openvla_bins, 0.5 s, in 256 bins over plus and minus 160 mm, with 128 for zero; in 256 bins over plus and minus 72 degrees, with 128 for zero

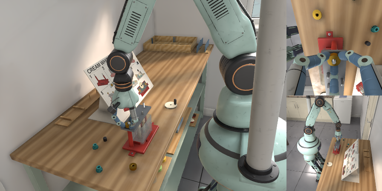R -56 104 799, 7 87 49, -59 -36 72, 21, tips 0 -18 147, 16 9 146, -16 9 146. Base. Camera 1421, -7 -87 -49

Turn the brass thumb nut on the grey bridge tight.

128 127 128 135 219 179 11 128 128 128 128 128 128 128 128 128 128 128 128
